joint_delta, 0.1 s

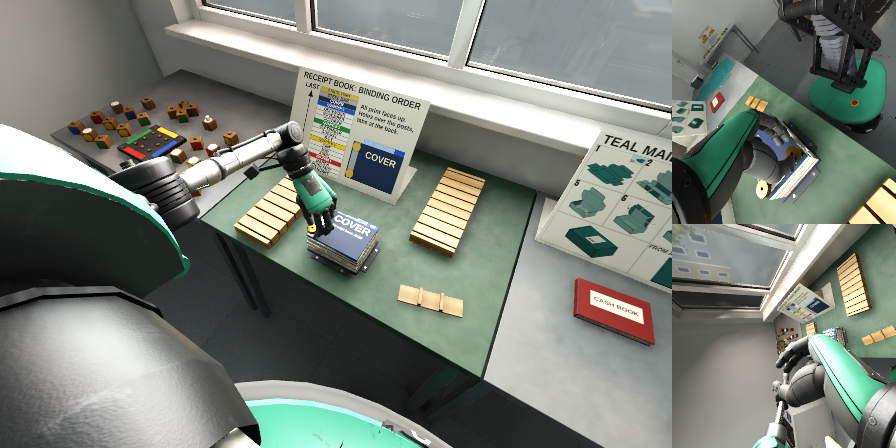R joints 59 74 -50 111 -27 49 -117, 423 -126 1338, -29 92 26, 70 39 -59, 19, tips 15 30 124, 24 64 125, 6 64 125, -10 40 66, -22 39 59. L joints 40 41 -41 51 90 -89 -115, 444 341 850, 1 1 -100, 30 95 2, 23, tips 15 -31 123, 23 -70 126, 6 -70 125, -10 -41 64, -22 -40 58. Torso joints 389. Base. Head 32 50. Camera 70 37 1442, 53 34 -78, 53 -85 -1

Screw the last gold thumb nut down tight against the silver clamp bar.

R504494497498493498507499t500500500i500500500m500500500l500500500 L379576553628560681736524t503525503i500500500m500499500r500500502l501500501 B500500500
